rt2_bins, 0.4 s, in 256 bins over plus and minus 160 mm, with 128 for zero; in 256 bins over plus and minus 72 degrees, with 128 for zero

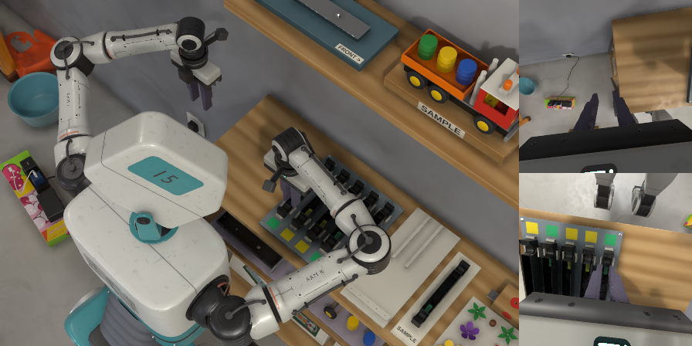R 423 -55 52, 4 -2 -100, -3 100 -2, 16. L 438 281 132, 0 0 -100, 3 -100 0, 35. Base. Camera -254 -656 1734, 35 37 -86, 70 -71 -2

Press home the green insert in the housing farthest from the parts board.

0 135 119 118 130 132 128 223 128 128 128 128 128 128 186 128 128 128
